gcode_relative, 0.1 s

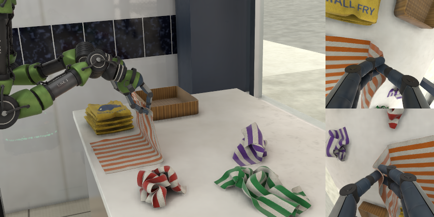R 489 -133 203, 43 -3 -90, -89 11 -43, 0, tips 0 -5 146, 12 5 148, -12 4 147. L 486 130 203, 43 3 -90, 89 14 43, 0, tips 0 2 144, 12 1 146, -12 -3 148. Base. Camera 147 -1485 644, 27 91 -30, 95 -30 -5

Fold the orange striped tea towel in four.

T1 G91 G1 X11.1 Y1.0 Z-1.4 A0.2 B1.0 C0.1 S0.0
T2 G91 G1 X11.1 Y0.9 Z-0.4 A-0.3 B1.2 C-0.1 S0.0
